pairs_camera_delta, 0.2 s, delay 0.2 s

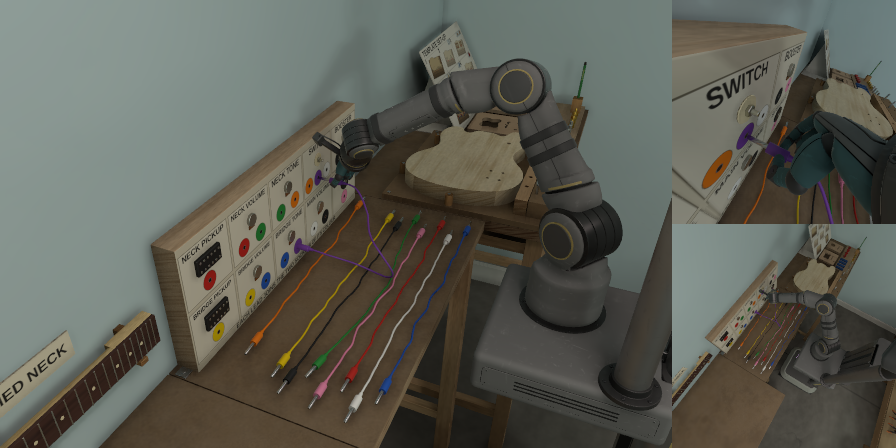R 3 -91 1340, -44 67 60, 45 -41 79, 3, tips 15 27 90, 15 47 92, 5 38 53. Base. Camera 797, -2 -84 -53

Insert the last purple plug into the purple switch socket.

position x=-7 y=-2 z=+2 rotation rx=+0.0 ry=+0.0 rz=+0.1 grip=-3 thumb thumb_x=+2 thumb_y=+16 thumb_z=-9 index index_x=+3 index_y=-15 index_z=-11 middle middle_x=+0 middle_y=+0 middle_z=+0
